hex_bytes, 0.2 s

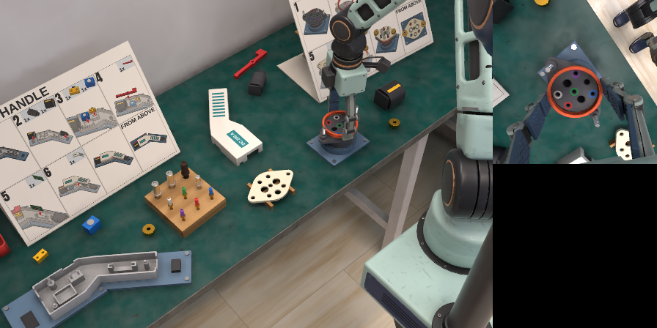R 180 1030 1005, 0 100 0, 25 0 -97, 83. Base. Camera 1116, -3 76 65, 100 4 0

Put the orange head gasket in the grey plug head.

8007FB83A8008008006DB800800800
